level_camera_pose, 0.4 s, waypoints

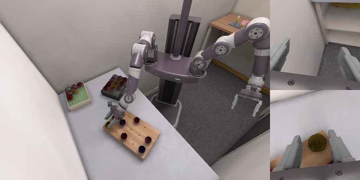R -211 799 407, -67 65 -37, -49 0 87, 51. L 607 729 420, -37 65 -66, -62 35 70, 94. Base. Camera 904, -4 77 64, 100 5 0
R447700352433565463451500587051 L652682355463565434438535570094 B500500500

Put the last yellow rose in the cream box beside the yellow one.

R447706352433564463451500587045
